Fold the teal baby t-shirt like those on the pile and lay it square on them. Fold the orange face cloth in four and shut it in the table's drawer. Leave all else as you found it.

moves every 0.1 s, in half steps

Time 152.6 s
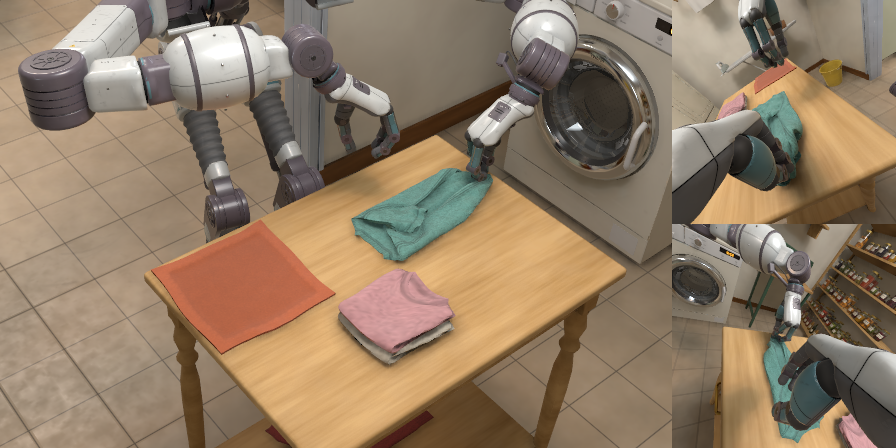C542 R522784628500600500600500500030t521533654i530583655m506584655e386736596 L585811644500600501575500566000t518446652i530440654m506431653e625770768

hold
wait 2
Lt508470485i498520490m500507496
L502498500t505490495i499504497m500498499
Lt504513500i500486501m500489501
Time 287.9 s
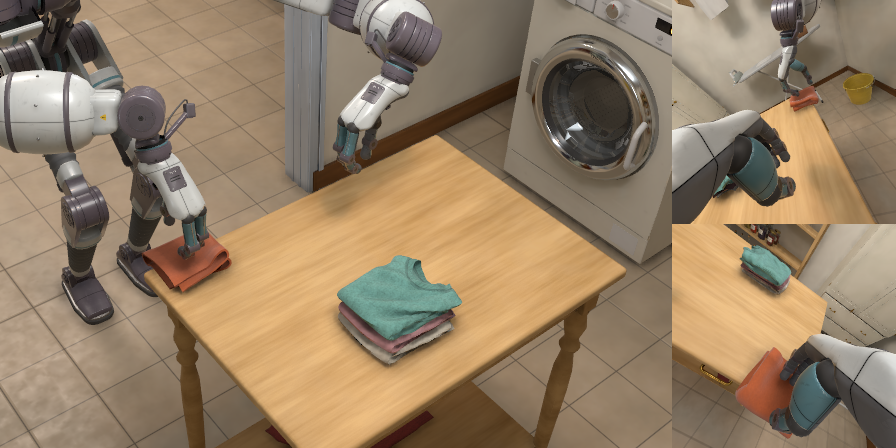C542 R437802581487598516560520423056t521520654i530596655m506597654e312739586 L518786620498600496563504578026t521465653i530419654m506419654e520772741

R490490515482500485500e465494503 L497508548489472505500e514520597
R488500514484500488500 L497510546485472504500
R490496515482500485500 L498504544483472504500
R485506518484500486500 L495518546483474506500
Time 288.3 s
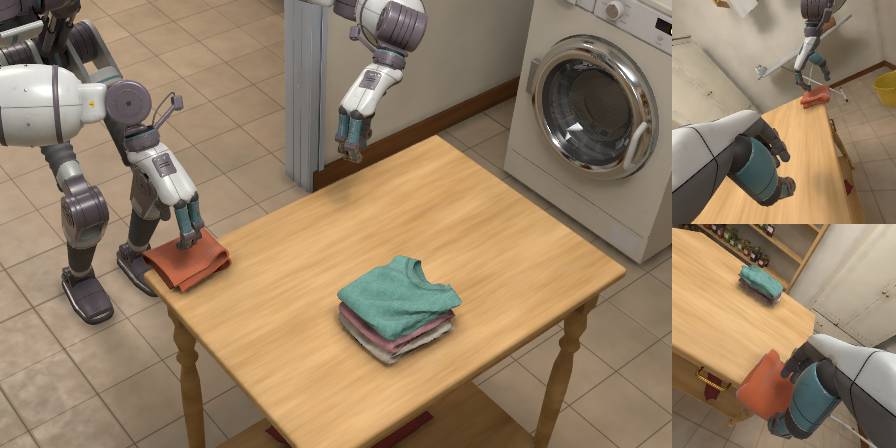C542 R434801584498600503561503421064t521516654i530600655m506600654e305739587 L517788629497599485545514588026t521465653i530419654m506418654e523776761

R488504516484500488500 L496516542483474506500
R488504516484500488500 L496516542483474504500
R487502518482500487500 L496516542483474504500
R485502518484500486500 L496516542483474504500
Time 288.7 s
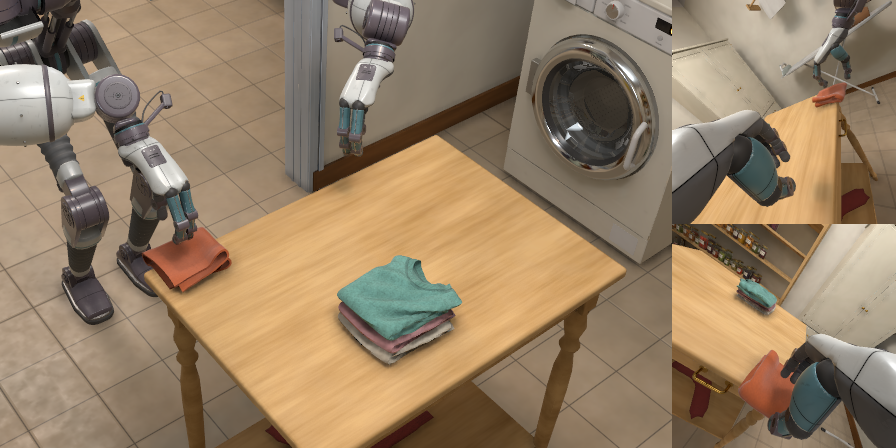C542 R432802587507599490561487422064t521516654i530600655m506600654e299741587 L517791638498596473527527592026t521465653i530419654m506418654e522779781

R488504516484500486500e475510504 L496518540483474504500
R488506516484500488500 L495520538485474504500
R488506516482500487500 L497520536483472504500
R488508516484500488500 L497522536483472504500
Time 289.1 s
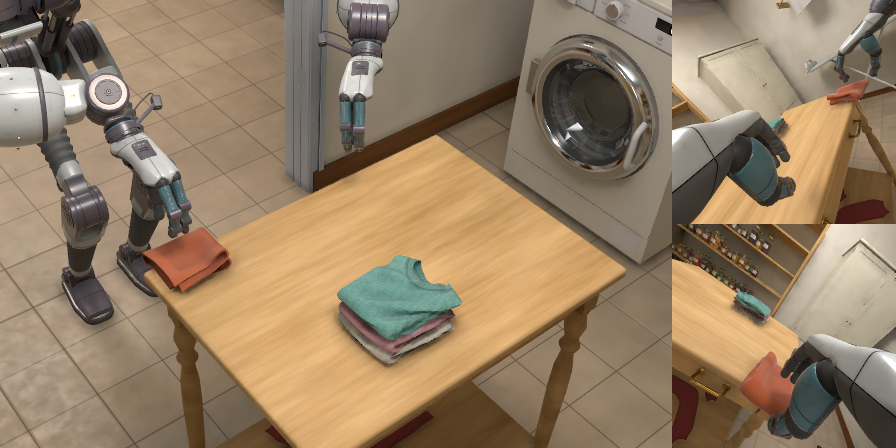C542 R430803590517596477559472424064t521516654i530600655m506600654e295744588 L516795645502592462507538592026t521465653i530419654m506418654e519777799

R490506515484498486500 L495522536484474502500
R490504515482498485500 L495522534486474502500
R490506513482500487500 L493524533485474504500
R492508511484500488500e492516501 L493524531483474504500
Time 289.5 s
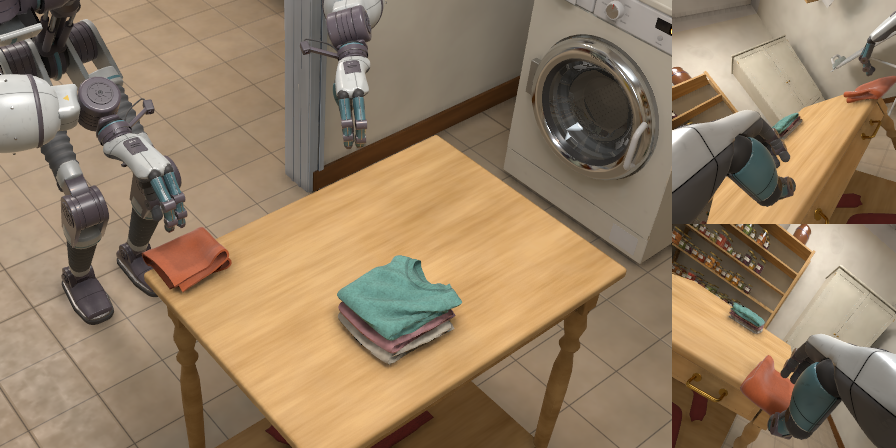C542 R428803592527590466555457429064t521516654i530600655m506600654e291750589 L515800652508588453489548587026t521465653i530419654m506418654e515775813

R495508509484500488500 L494526529484474502500
R495508509482500485500 L494526529482476497500e480504544
R495510507482500485500 L492524527481480491500e480500542
R495514507482500485500 L490528527479482489500e479508535
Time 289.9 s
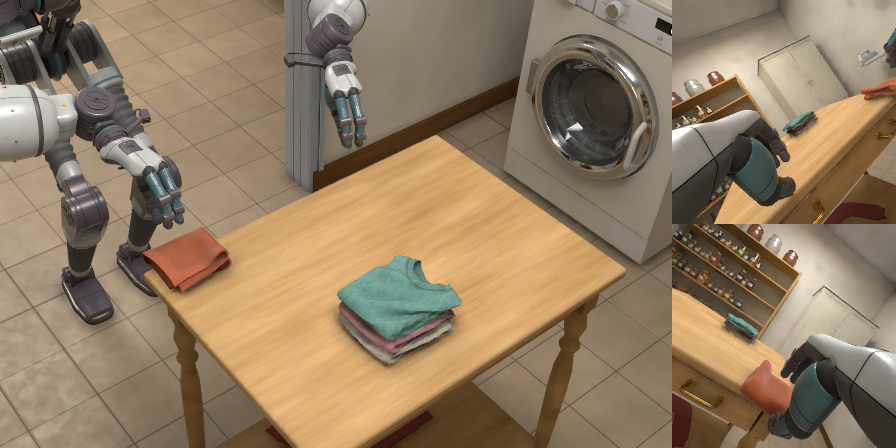C542 R427804593536582454550442436064t521516654i530600655m506600654e290754590 L514804658519580443477560577026t521465653i530419654m506418654e510776823

R495514507482500485500 L490532527479482489500e478520529
R495516507480500485500 L492536529479482489500e478524527
R495518507480500485500 L492536529479482489500e474536525
R495520507480500485500 L490538527477480489500e467560519
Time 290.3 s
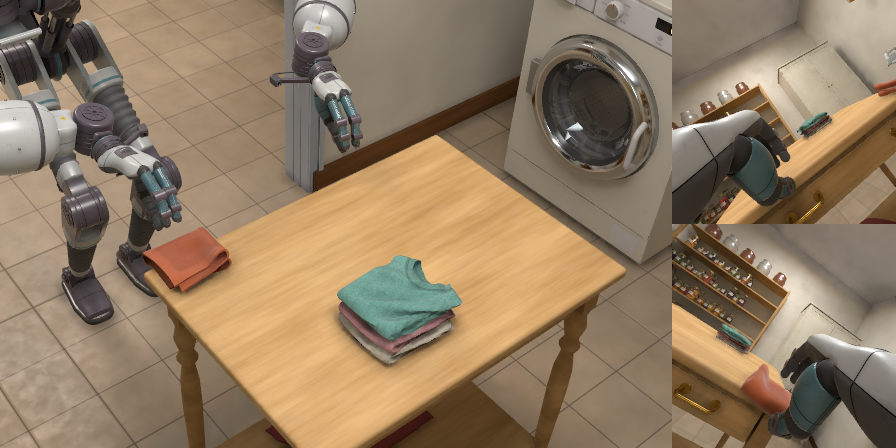C542 R426807594544570444543429445064t521516654i530600655m506600654e290761590 L513811664532569435473572563026t521465653i530419654m506418654e506781829

R497520506480500483500 L491540523478480487500
R497520506478500483500 L493542521478478487500
R497520506478500483500 L495542518477478489500
R497518504480500485500 L496540514477480489500
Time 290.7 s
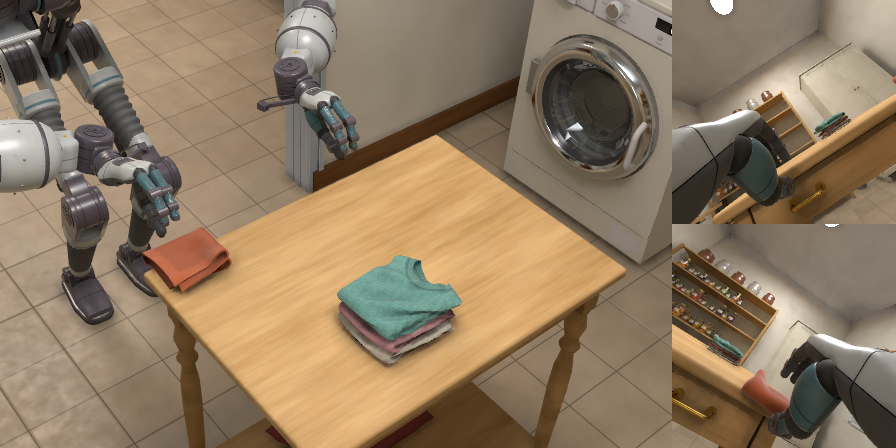C542 R426810595552555434534416457064t521516654i530600655m506600654e291769591 L512819668547554430471584546026t521465653i530419654m506418654e496800832

R498518502480500485500e514528502 L499540510478482487500e434606496
R500514498482500485500 L501540504476486484500e434596493
R505512495484500488500 L502542500476494482500e435586491
R507510491486500488500 L504542499477498480500e439574487
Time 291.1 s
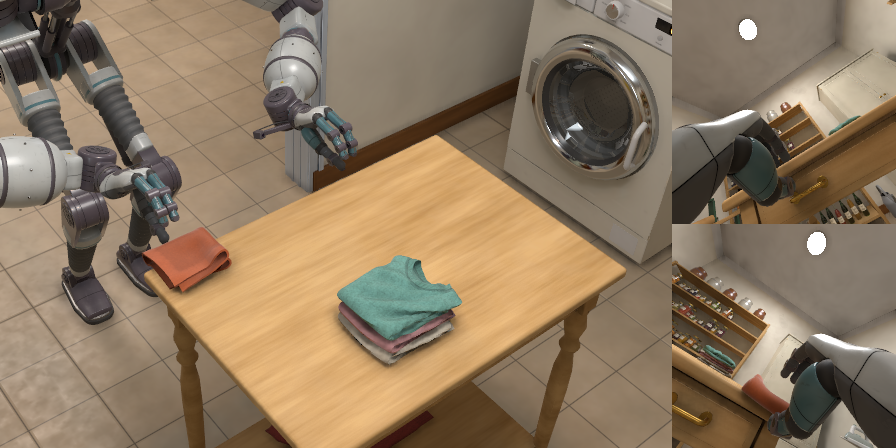C542 R427813594556541428525409468064t521516654i530600655m506600654e293775591 L512826669557536427478593528026t521465653i530419654m506418654e482819832

R510512489486500488500 L507542497475500480500e452562481
R512510484485500490500 L509542493475500480500
R517510482487500490500 L510542489477500480500
R515508480487500490500 L510538487479500481500
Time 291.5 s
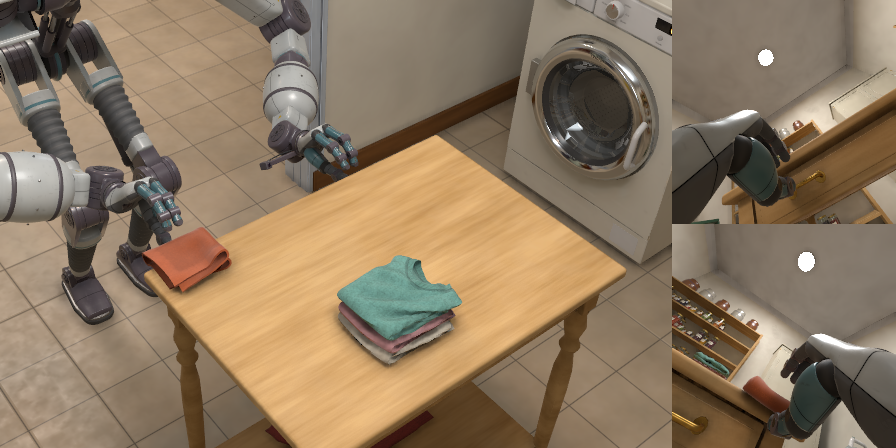C542 R430814591559529424518404478064t521516654i530600655m506600654e297779591 L514834667561514422491599511026t521465653i530419654m506418654e474831826

R512506484489500490500 L510532487480500483500
R510504485491500493500 L507524491484500488500
R510504489495500495500 L507516493489500492500
R505502495496500497500 L505508495495500495500
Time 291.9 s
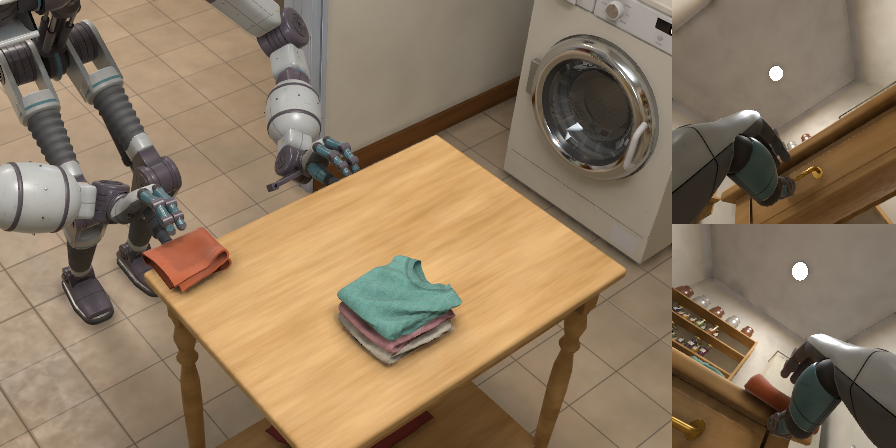C542 R432815588560521423513402483064t521516654i530600655m506600654e300781591 L516837665562500421499600500026t521465653i530419654m506418654e473836819

hold
R500500500
hold
hold
R502500498
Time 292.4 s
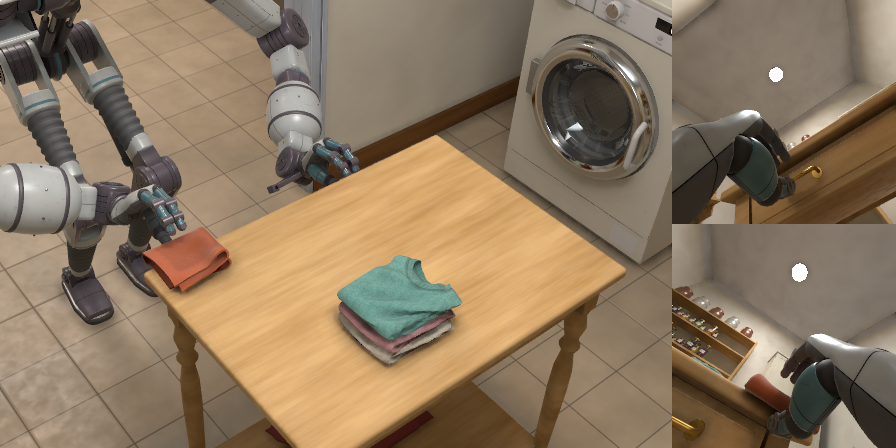C542 R432815588560521423513402484064t521516654i530600655m506600654e300782591 L516838665562500421500600500026t521465653i530419654m506418654e473837818

R505502495
R505504491
R507506491e508496497
R505504493
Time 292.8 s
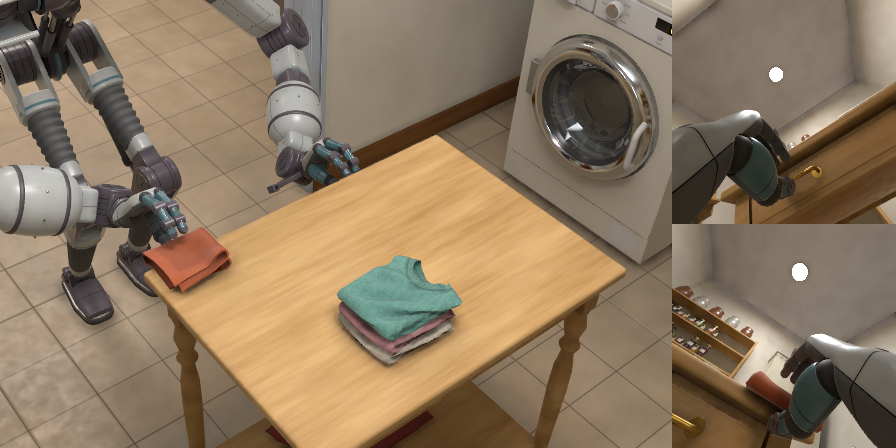C542 R433815586560521423513402484064t521516654i530600655m506600654e301782591 L516838665562500421500600500026t521465653i530419654m506418654e473837818

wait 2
R500500500
hold
Rt500506500i500497500m500498500
Rt500508500i500495500m500495500
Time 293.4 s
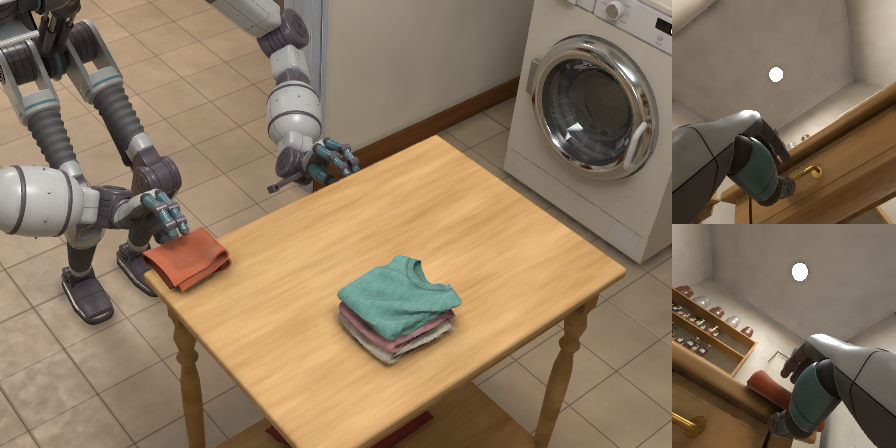C542 R433816586560521423513402484063t521517654i530600655m506600654e302781591 L516838665562500421500600500026t521465653i530419654m506418654e473837818

Ri500495500
Rt500505500i500495500m500495500
Rt500504500i500495500m500495500
Rt500504500i500494500m500495500
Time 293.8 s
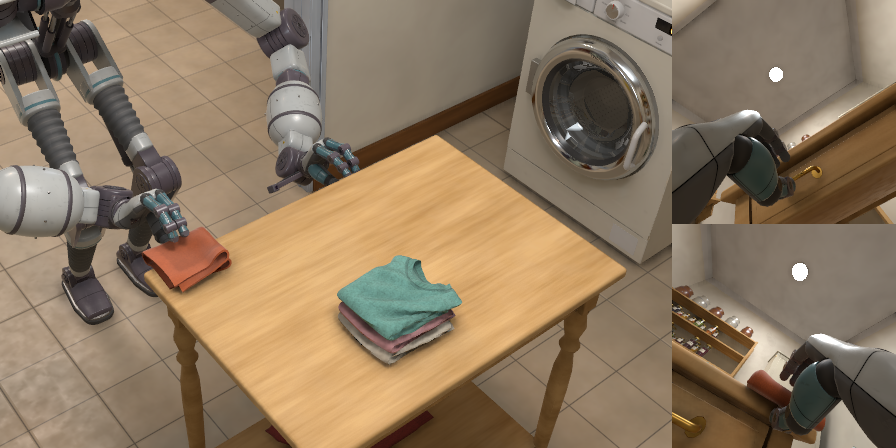C542 R433816586560521423513402484048t521525654i530593655m506593654e302781591 L516838665562500421500600500026t521465653i530419654m506418654e473836818

Rt500504500i500494500m500495500
Rt500504500i500494500m500495500
Rt500505500i500494500m500495500
Rt500505500i500494500m500495500
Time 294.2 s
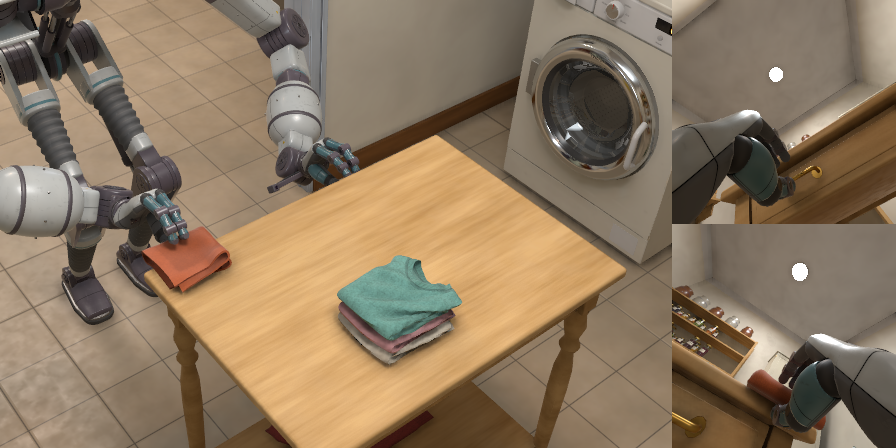C542 R433816586560521423513402484037t522529654i530585655m506587654e302781591 L516838665562500421500600500026t521465653i530419654m506418654e473836818

Rt500505500i500494500m500495500
Rt500505500i500494500m500495500
Rt500505500i500494500m500495500
Rt500506500i500494500m500495500
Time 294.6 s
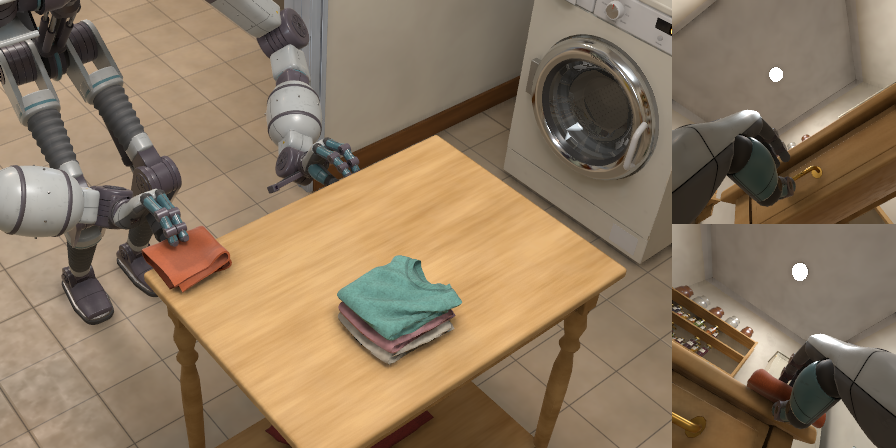C542 R433816586560521423513402484024t522535654i530578655m506581654e302781591 L516838665562500421500600500026t521465653i530419654m506418654e473836818

Rt500506500i500494500m500495500
Rt500506500i500494500m500495500
Rt500506499i500493499m500495500
Rt500507499i500492499m500495500
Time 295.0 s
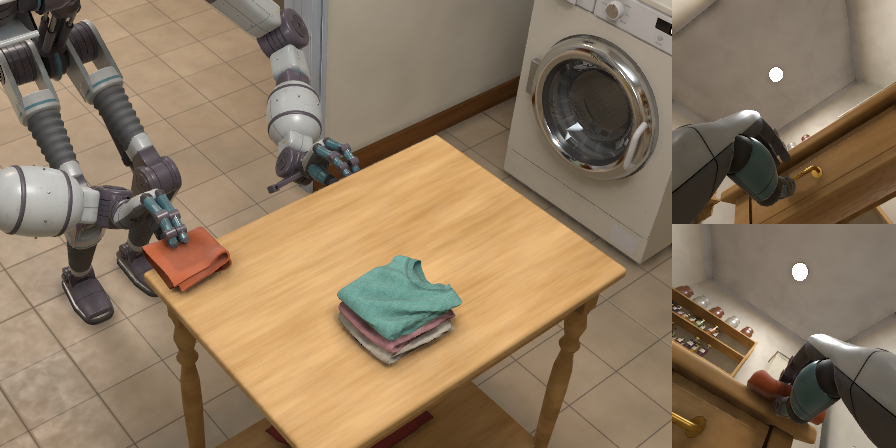C542 R433816586560521423513402484014t522540654i530573655m506575655e302781591 L516838665562500421500600500026t521465653i530419654m506418654e473836818

Rt500508499i500492499m500494500
Rt500503499i500497499m500494499
Rm500494499
Rm500493499
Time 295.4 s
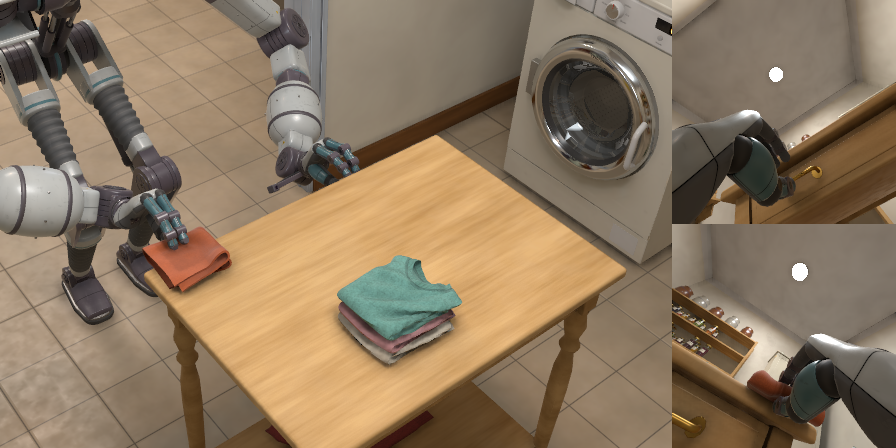C542 R433815586560521423513402484012t522539654i530572656m506570655e302781591 L516838665562500421500600500026t521465653i530419654m506418654e473836818

hold
Rm500493499
Rt500513496i500492497m500496497
R500502500t502528491i499482493m501491495
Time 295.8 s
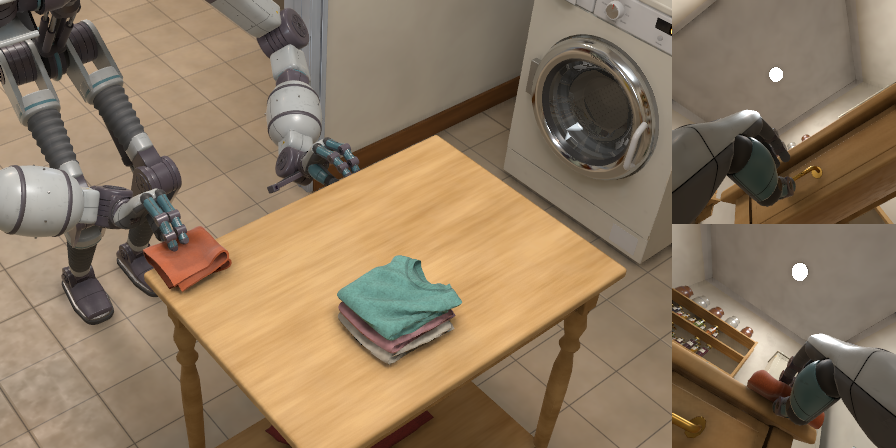C542 R433815586560521423513402484009t522540654i530570655m505568655e302781591 L516838665562500421500600500026t521465653i530419654m506418654e473836818

Rt504540484i499475489m501487493
Rt504540483i499474489m501486493
hold
hold
Rt504539483m502485493
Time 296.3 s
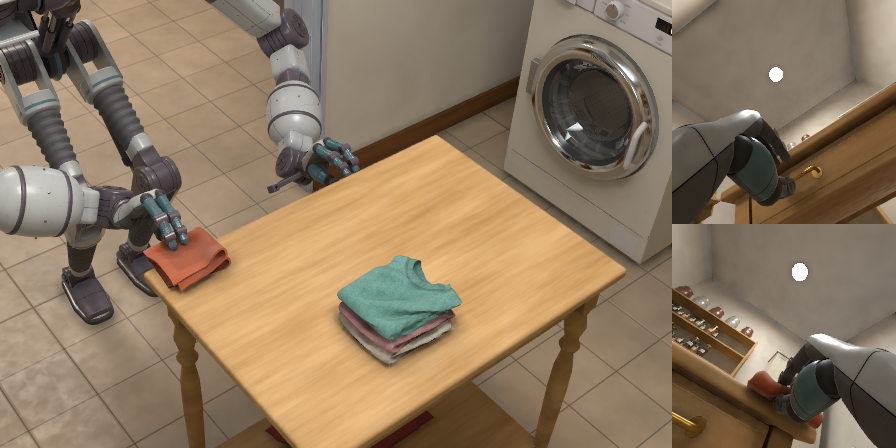C542 R433816586560521423513402484005t523543653i531568655m505568655e302781591 L516838665562500421500600500026t521465653i530419654m506418654e473836818

R500502502t504540482i498475488
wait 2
R502502500
hold
R500504500
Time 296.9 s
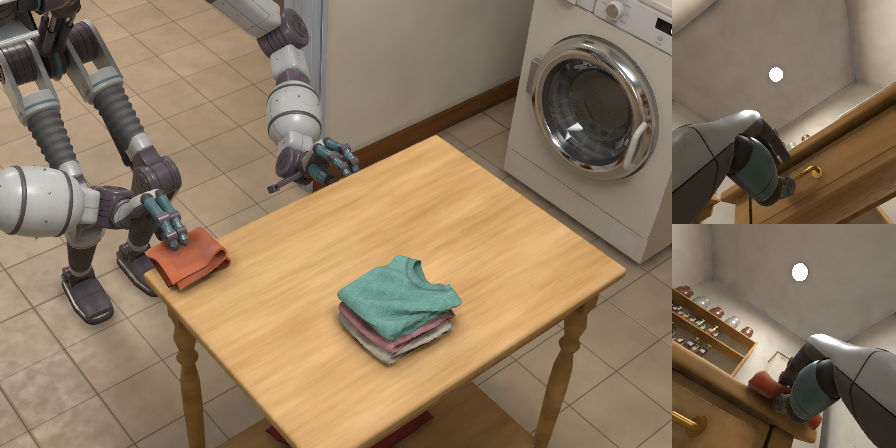C542 R433816586560521423513402484005t523543654i530568655m507568655e302782591 L516838665562500421500600500026t521465653i530419654m506418654e473836818

hold
hold
hold
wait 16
R500496500504498503500
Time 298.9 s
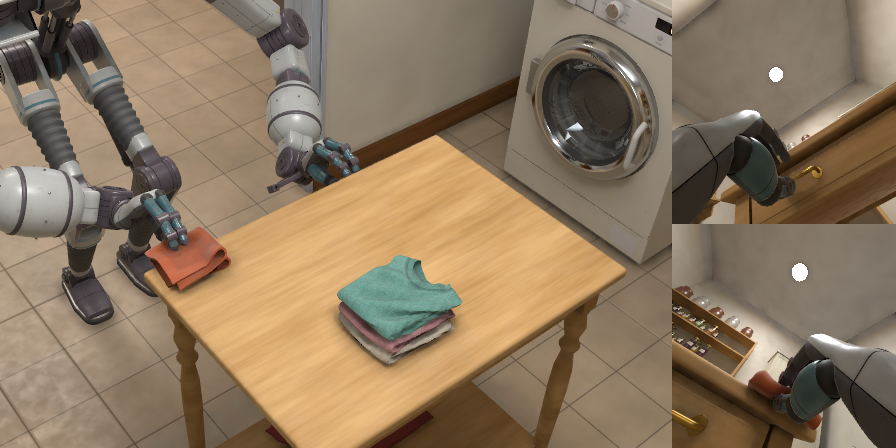C542 R433816586560521423513402484005t523543654i530568655m507568655e302782591 L516838665562500421500600500026t521465653i530419654m506418654e473836818

R502488498507498505500
R503478496511500508500
R503470496515500510500
R505462495518500515500e483458493
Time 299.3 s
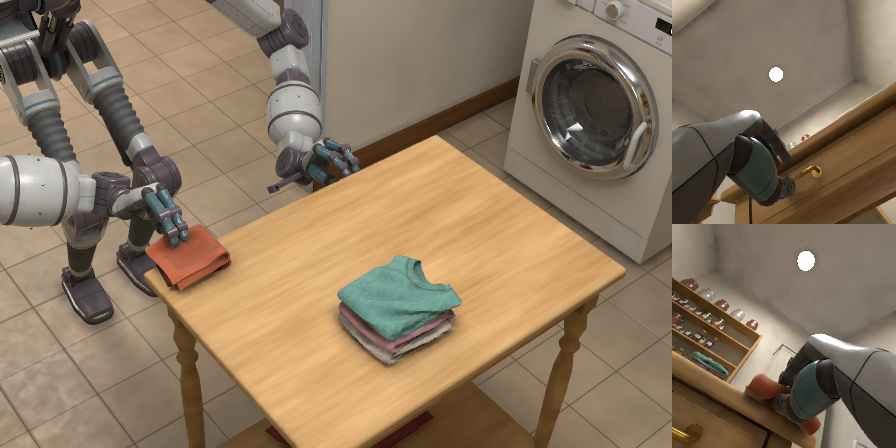C542 R434812585559531426519405475004t523543654i530568655m507567655e299778591 L516838665562500421500600500026t521465653i530419654m506418654e473837818

R507458495522500517500e483450491
R509460495522498517500e481450493
R507464493521496519500e476450497
R507466491521494519500e478450499
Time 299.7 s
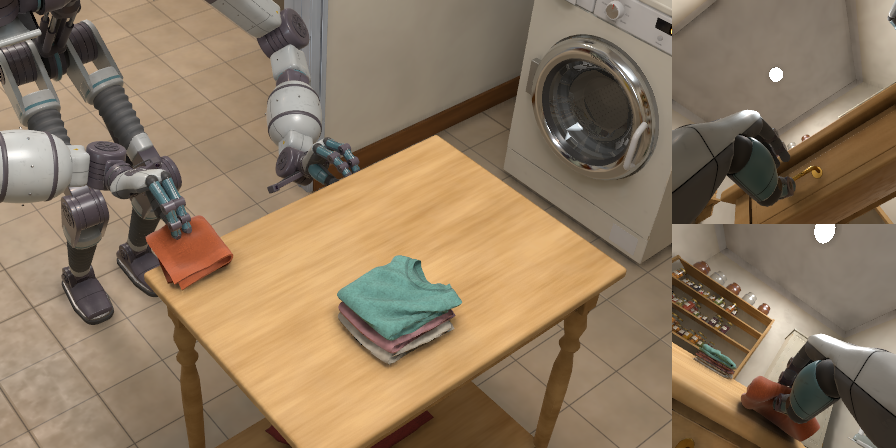C542 R435804584555550433532413461004t523542654i530567654m507566655e295768589 L516838665562500421500600500026t521465653i530419654m506418654e473837818

R509468493521494519500m500486493e480454499
R511470494520494517500e484454498
R511472492520494517500e490452499
R511472492521494519500m501486493
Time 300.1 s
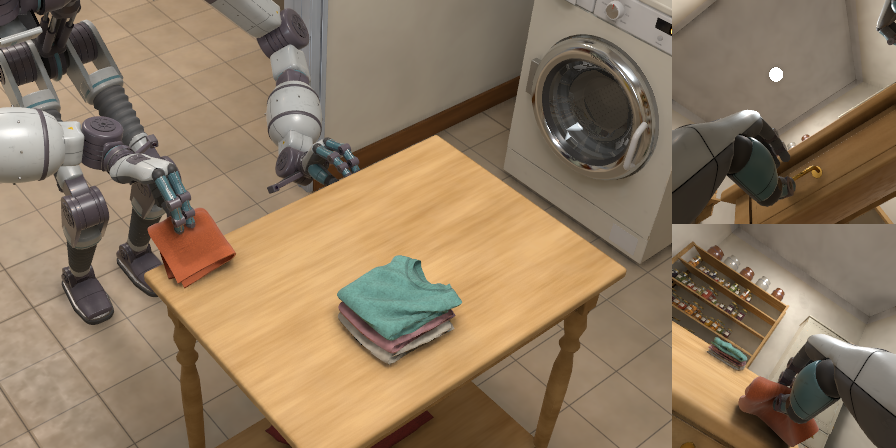C542 R437799583550566444544425451004t523542654i530567654m506566654e292758589 L516838665562500421500600500026t521465653i530419654m506418654e473837818

R511470494521494519500 L500500500
R511472495521492519500
R513472494519492521500
R515472494517492521500e504444499
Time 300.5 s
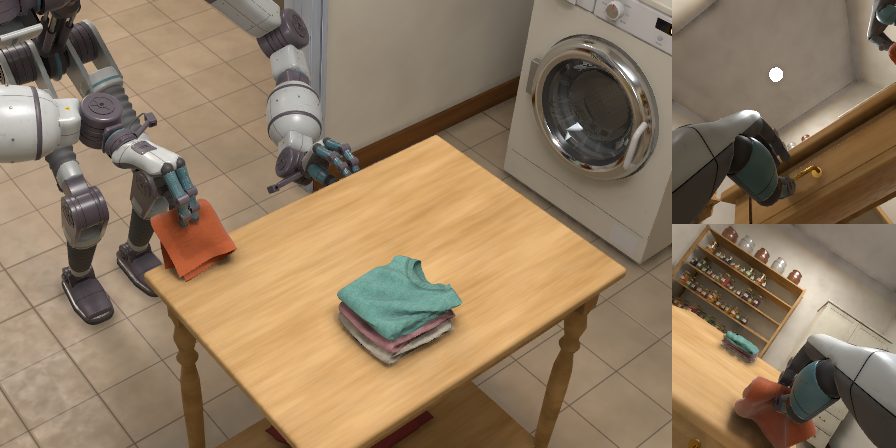C542 R440794583542580457557439444004t523542654i530567654m506565654e291749589 L516838665562500421500600500026t521465653i530419654m506418654e473837818

R514472498519490521500
R514472498519490521500
R514472498517490521500t503542482
R516474500517490521500
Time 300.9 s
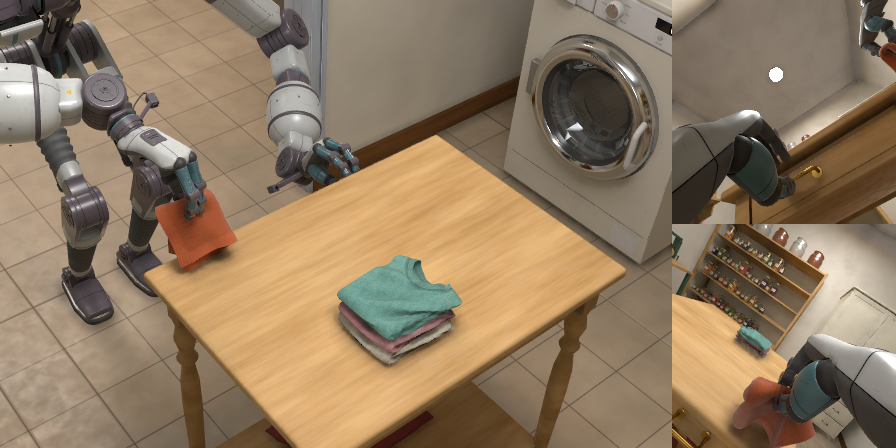C542 R443789583533590470569456442004t523542654i530566654m506565654e294738589 L516838665562500421500600500026t521465653i530419654m506418654e473837818

R516474500519492521500
R514476500518492519500t503542481i499475488e522450503
R512480500514494514500
R510486501511496510500
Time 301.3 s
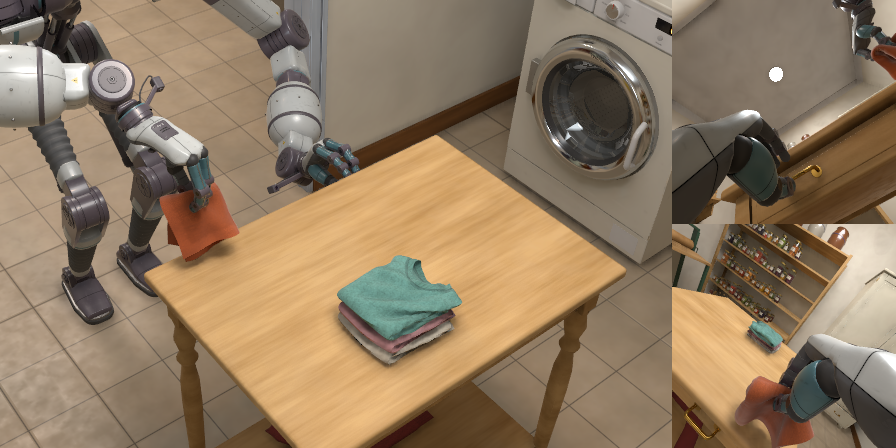C542 R445784584523596483576471442004t523542654i528566654m506565654e298728589 L516838665562500421500600500026t521465653i530419654m506418654e473838818

R506488501507496507500
hold
R500498500
hold
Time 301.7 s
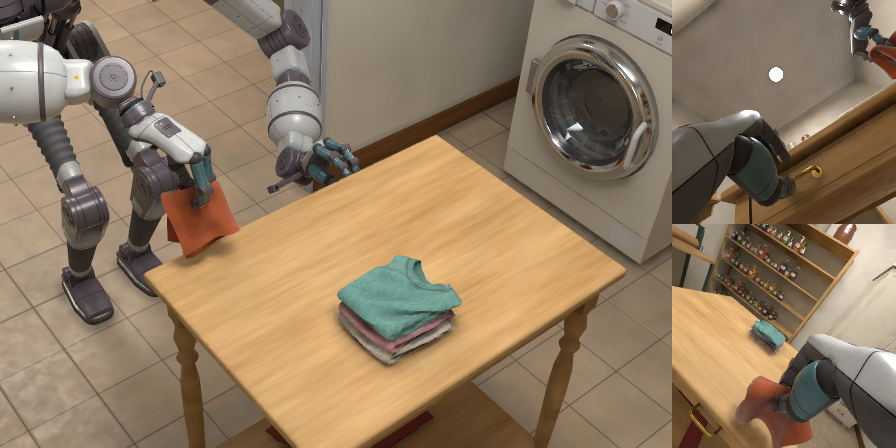C542 R446783584521597485578474443004t523541654i528566654m506565654e299726590 L516838665562500421500600500026t521465653i530419654m506418654e473837819

hold
hold
hold
hold
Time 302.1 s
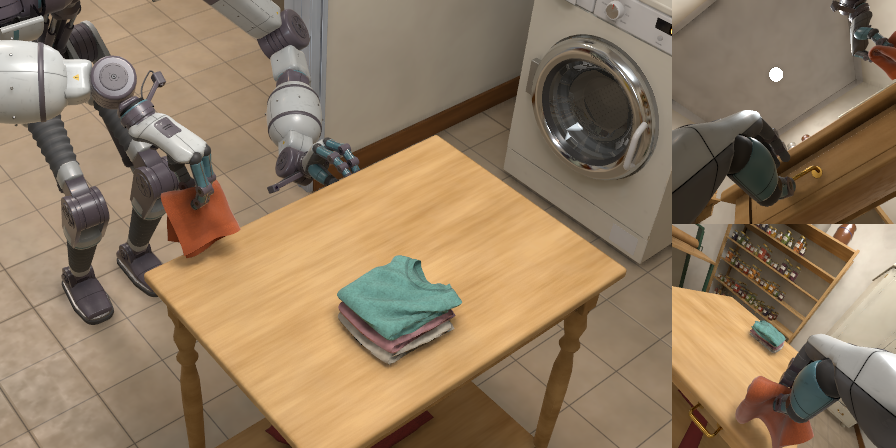C542 R446783584521596485578474443004t523541654i528566654m506565654e299726590 L516838665562500421500600500026t521465653i530419654m506418654e473837819

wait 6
L503500496
L505500493
L507500491
L507500491
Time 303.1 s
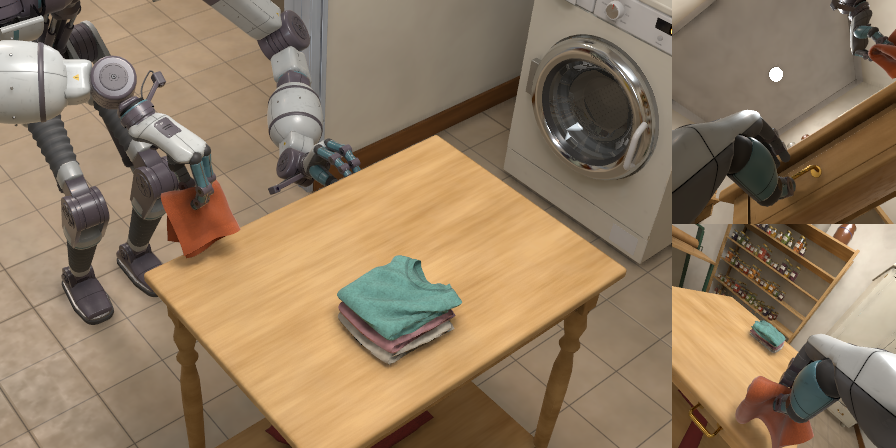C542 R446783584521596485578474443004t523541654i528566654m506565654e299727590 L517838664562500421500600500026t521465653i530419654m506418654e474838817

L507500491
L507500491
L507500491
L505500491
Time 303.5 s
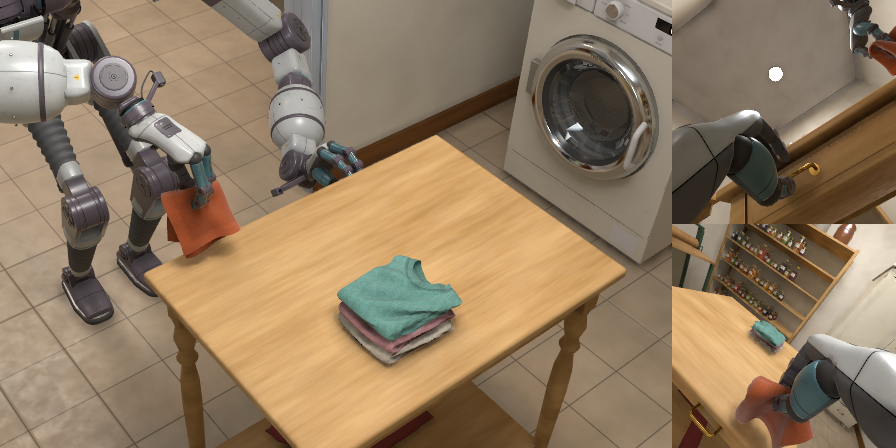C542 R446783584521596485578474443004t523541654i528566654m506565654e299726589 L518838662562500421500600500026t521465653i530419654m506418654e474838815

L505500491
L507498491
L509498491
L507500491
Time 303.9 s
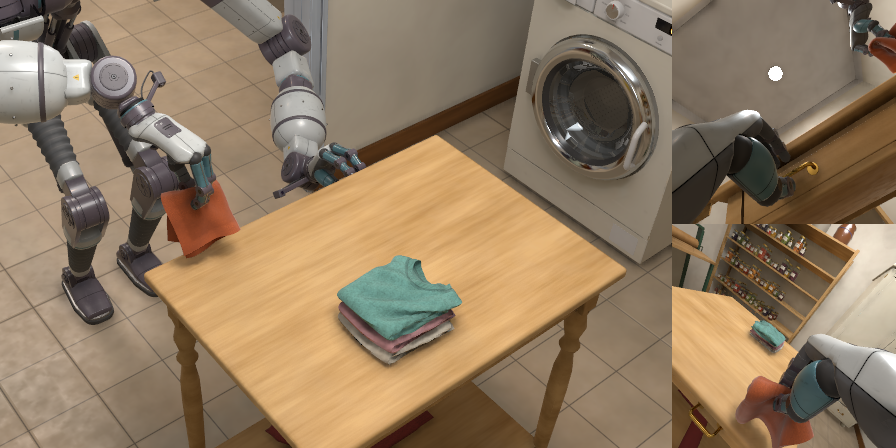C542 R446783584521596485578474443004t523541654i528566654m506565654e299726589 L520837660562500421500600500026t521465653i530419654m506418654e475839813

L507502491
L507500491
L507498491
L507498491
